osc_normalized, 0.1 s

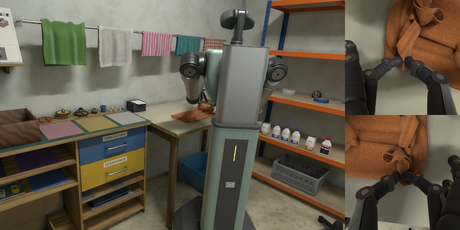R 564 -15 834, 31 32 -90, 81 -58 7, 1, tips 0 -12 144, 23 80 144, 0 7 144, -23 80 144. L 646 68 834, -3 -22 -98, -85 52 -9, 1, tips 0 12 144, 23 -84 143, 0 -7 144, -23 -83 143. Base. Camera -1207 351 1286, 96 -3 -29, -1 -100 6

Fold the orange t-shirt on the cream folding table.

[0.000, 0.000, 0.057, 0.000, 0.000, 0.000, 1.00, 0.000, 0.000, 0.000, 0.000, 0.000, 0.000, 0.000, 0.000, 0.000, 0.000, 0.000, 0.000, 0.000, 0.000, 0.057, 0.000, 0.000, 0.000, 1.00, 0.000, 0.000, 0.000, 0.000, 0.000, 0.000, 0.000, 0.000, 0.000, 0.000, 0.000, 0.000, 0.000, 0.000, 0.000]
